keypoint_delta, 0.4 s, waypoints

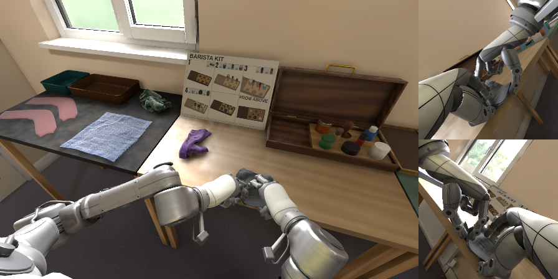R 147 525 319, -13 85 51, -21 -53 82, 52, tips 13 16 134, 25 84 135, 7 85 135, -11 44 71. L 92 531 322, 44 85 28, -72 52 -46, 0, tips 18 -45 133, 25 -62 135, 6 -59 134, -11 -47 60. Base. Head 17 41. Camera 548, 0 66 75, 100 0 0

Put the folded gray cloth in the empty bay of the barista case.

R502498497499498504501504494t500500500i500493500m500493500r500500500 L500500500t501483493i498511496m500507496r500500500 B500500500
